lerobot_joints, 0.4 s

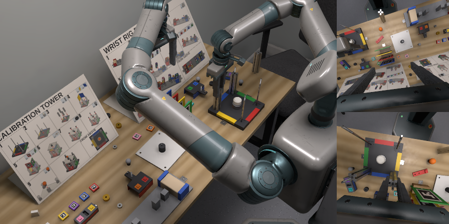R joints 115 31 -114 113 106 -73 66, 543 -130 118, 0 0 -100, -15 99 0, 25. L joints 118 21 -99 77 115 -97 56, 648 99 311, 0 0 -100, 0 100 0, 128. Torso joints 607. Base. Camera -248 848 1275, 53 -46 -71, -68 -73 -3
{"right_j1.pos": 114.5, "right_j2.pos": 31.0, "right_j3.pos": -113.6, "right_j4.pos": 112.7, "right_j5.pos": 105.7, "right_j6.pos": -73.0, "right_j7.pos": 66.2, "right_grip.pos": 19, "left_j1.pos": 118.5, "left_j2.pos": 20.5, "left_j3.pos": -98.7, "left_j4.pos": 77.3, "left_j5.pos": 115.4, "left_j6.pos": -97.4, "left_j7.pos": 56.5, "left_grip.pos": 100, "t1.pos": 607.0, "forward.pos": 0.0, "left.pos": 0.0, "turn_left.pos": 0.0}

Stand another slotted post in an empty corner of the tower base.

{"right_j1.pos": 114.5, "right_j2.pos": 31.1, "right_j3.pos": -113.6, "right_j4.pos": 112.8, "right_j5.pos": 105.7, "right_j6.pos": -73.0, "right_j7.pos": 66.2, "right_grip.pos": 29, "left_j1.pos": 118.5, "left_j2.pos": 20.5, "left_j3.pos": -98.7, "left_j4.pos": 77.3, "left_j5.pos": 115.5, "left_j6.pos": -97.5, "left_j7.pos": 56.5, "left_grip.pos": 100, "t1.pos": 606.8, "forward.pos": -0.2, "left.pos": 0.1, "turn_left.pos": 0.0}
